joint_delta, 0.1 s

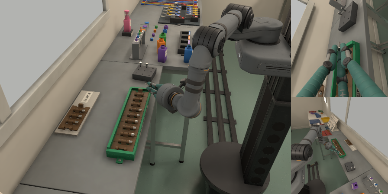R joints -29 -37 82 86 -90 96 -20, 529 193 78, 60 -75 -27, -79 -51 -33, 10. Torso joints 847. Base. Camera 380 1144 721, 14 -79 -59, -98 -18 0

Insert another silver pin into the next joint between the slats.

R511392555552424509624490 T502
